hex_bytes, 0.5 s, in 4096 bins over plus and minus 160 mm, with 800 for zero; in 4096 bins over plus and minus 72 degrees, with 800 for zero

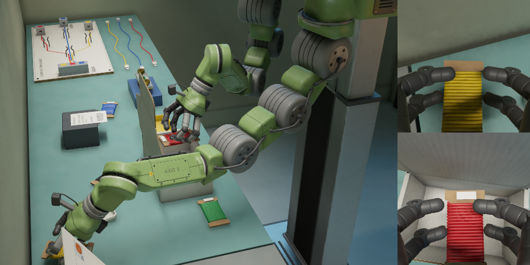R -78 757 1230, -51 83 -24, -44 -1 90, 31, tips 18 -29 134, 18 18 129, -18 32 132, -18 -29 131. L -331 840 876, -64 77 2, 2 -1 100, 29, tips 18 28 131, 18 -17 128, -18 -34 134, -18 33 133. Base. Camera 891, 0 52 86, 100 0 0

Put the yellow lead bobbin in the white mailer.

7E077D8B480B8167FEBFC800800800800800800800800800800800800800800800800800800C4A800800800800800800800800800800800800800800800
